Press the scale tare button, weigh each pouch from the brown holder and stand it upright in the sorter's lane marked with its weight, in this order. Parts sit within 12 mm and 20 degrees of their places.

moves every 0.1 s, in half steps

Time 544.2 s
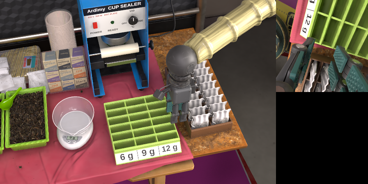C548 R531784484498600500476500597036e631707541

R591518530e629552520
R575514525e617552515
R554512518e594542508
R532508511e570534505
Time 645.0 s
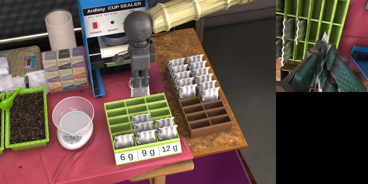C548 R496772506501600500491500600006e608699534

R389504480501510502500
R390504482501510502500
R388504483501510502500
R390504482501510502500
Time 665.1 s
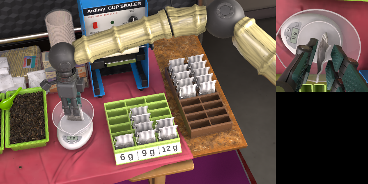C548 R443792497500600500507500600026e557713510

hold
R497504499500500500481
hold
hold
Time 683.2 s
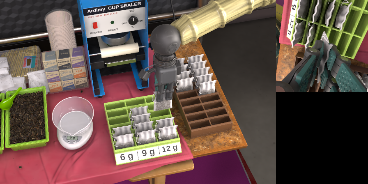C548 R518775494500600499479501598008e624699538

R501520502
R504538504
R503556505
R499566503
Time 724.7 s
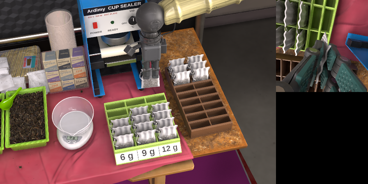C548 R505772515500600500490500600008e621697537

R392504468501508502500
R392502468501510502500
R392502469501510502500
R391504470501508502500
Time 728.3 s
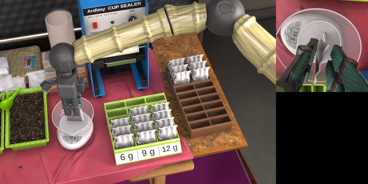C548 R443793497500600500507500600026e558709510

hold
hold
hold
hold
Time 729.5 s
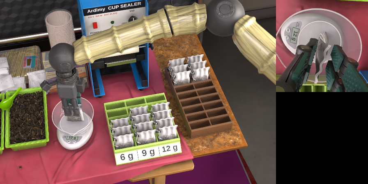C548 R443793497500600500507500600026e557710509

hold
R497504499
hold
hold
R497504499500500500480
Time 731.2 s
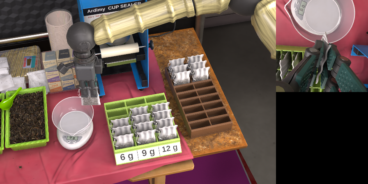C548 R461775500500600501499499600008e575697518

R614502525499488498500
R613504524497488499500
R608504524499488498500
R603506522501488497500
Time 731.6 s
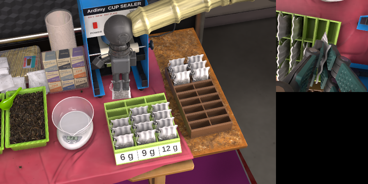C548 R487774506498600500490500600008e597695529

R598510516500488496500
R590510510500486496500
R587506512501488497500
R581504517499490498500e607524533
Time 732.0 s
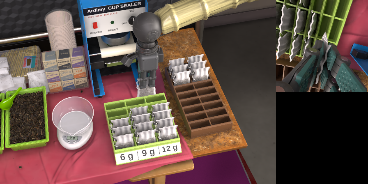C548 R507774509499600501481499598008e617696535

R556506514499494498500
R532506506
R512504501501498497500
hold
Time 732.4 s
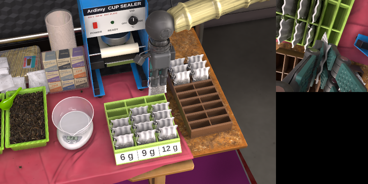C548 R514775510499600500479500598008e626699538

hold
R497502499
hold
hold
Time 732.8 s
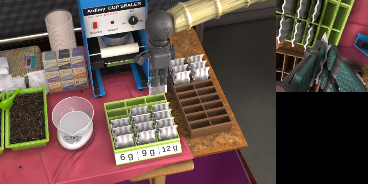C548 R514775510499600500479500598008e626699538

R497520499
R497540499
R498558501
R498566501
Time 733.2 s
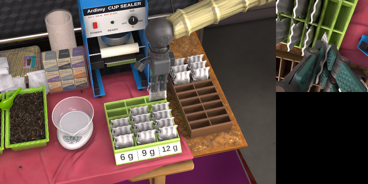C548 R514783510500600500479500598008e625701539

R497564499
R497556499
R497552499
R498550501
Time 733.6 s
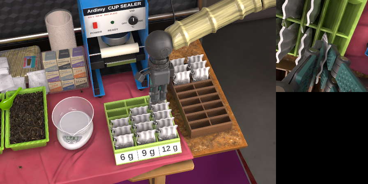C548 R514795510500600500479500598008e623705540

R497540499
R497528499
R497514499
hold
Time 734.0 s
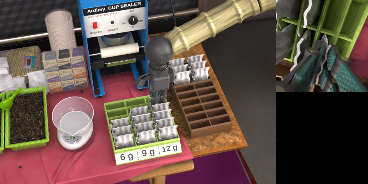C548 R514800510500600500479500598008e621707540

hold
R498502501500500500512
hold
hold
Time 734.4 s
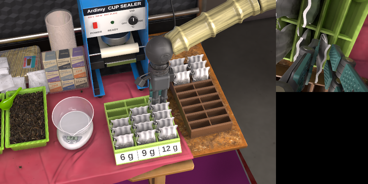C548 R514799510499600500479500598020e622707541

hold
R497500499
R497484499
R497466499
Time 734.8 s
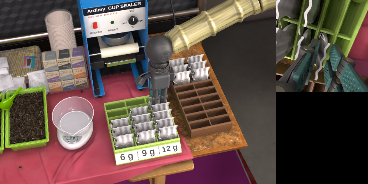C548 R514797510499600500479500598020e622706540

R499452503
R505448509e549494504
R517460525e564504510
R532474542499498498500e577514515
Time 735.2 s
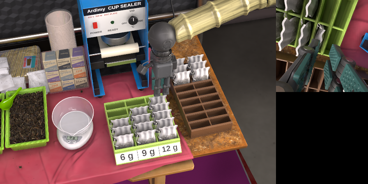C548 R517787514499600500478500598020e627704540

R546488560
R556498570500498500500
R559502576502496499500
R558504574
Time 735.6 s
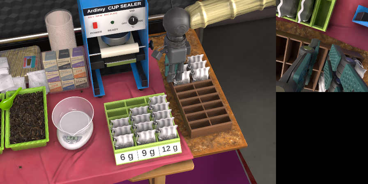C548 R529786529499600500476500597020e642709543

R548510563
R536518549
R521522528
R508522512
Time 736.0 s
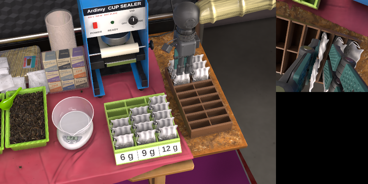C548 R537789538499600500476500597020e652714544

R499514503500498500500
hold
hold
hold
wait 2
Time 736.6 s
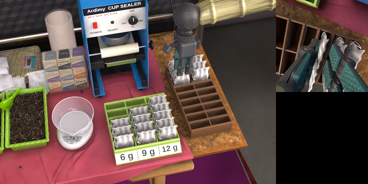C548 R537790538499600500475500597020e652714544

R501516502
R502530504
R499540503
R498540501
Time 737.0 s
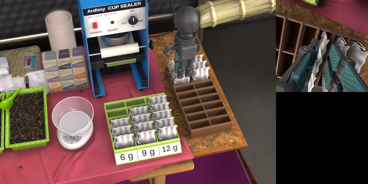C548 R537795539499600500475500597020e652716545

R497532499
R497522499
R497514499
R497508499
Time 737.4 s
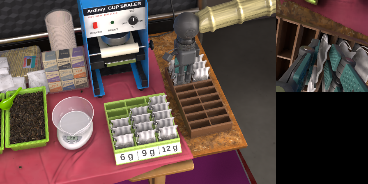C548 R537800538499600500475500597020e652717545

hold
R498502501502500499486
hold
hold
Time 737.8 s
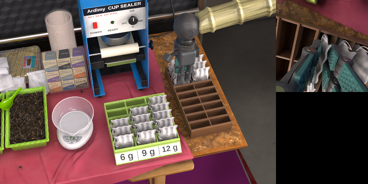C548 R537800538499600501475499597009e652717545

hold
R497500499
R497482499
R497458499e533506499
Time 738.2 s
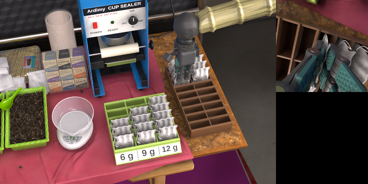C548 R537798538500600501475499597006e652716545

R497434499
R497422499
R497420499
R496432496499502498500
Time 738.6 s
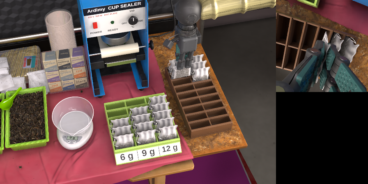C548 R537782538499600501475499597006e654713544

R487448484
R475462468499504498500
R456476444500506500500
R441488427500508500500
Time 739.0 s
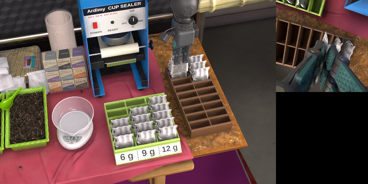C548 R533773532500600500478500598006e648706542

R424498426500508500500
R414502436500510500500
R402504449500510500500e426480486
R397504460500510500500
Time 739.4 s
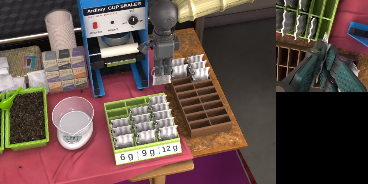C548 R515772518500600501485499599006e628699538

R393502467498510501500
R392502469498510501500
R392502469501508502500
R392504469501508502500
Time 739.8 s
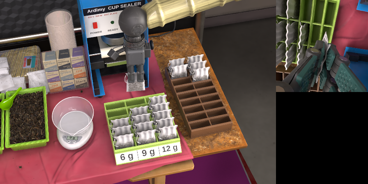C548 R493772511501600500492500600006e605695532

R393502471501510502500
R393504471501510502500
R393502471501510502500
R393504471501508502500
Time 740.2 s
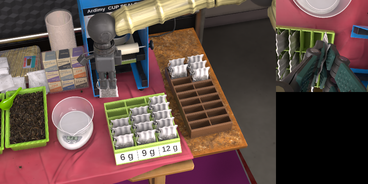C548 R471772504501600500499500600006e584695522

R396506472501508502500
R402510475501508502500
R415516478499508503500
R428522483501508502500
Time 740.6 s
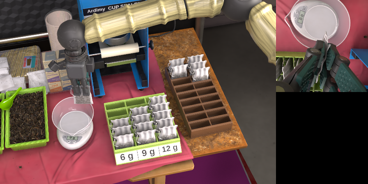C548 R450773498500600500505500600006e565699511

R450532490
R468536494501502502500
R484532499
R493522504
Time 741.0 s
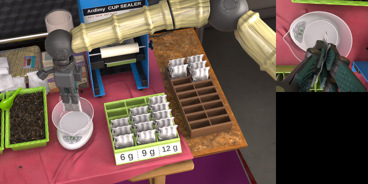C548 R443780496500600500507500600006e558704507

R500512504
hold
hold
hold
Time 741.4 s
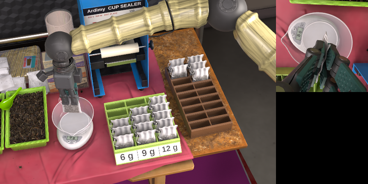C548 R442781497500600500507500600006e560704508

hold
hold
R502502499
R502502499
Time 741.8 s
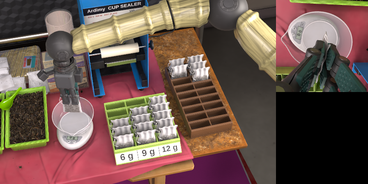C548 R443781497499600500507500600006e561703509

hold
hold
hold
hold
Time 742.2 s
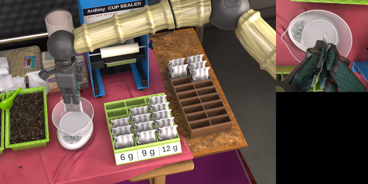C548 R444780497499600500507500600006e561703509

R495522498
R493538499
R492550497
R491552496
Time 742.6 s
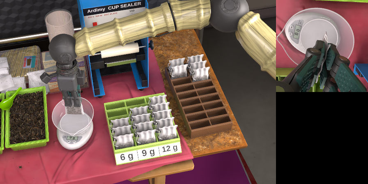C548 R444786498499600500507500600006e558707508

R491542496
R496528500
R499514503
R502506504500500500520
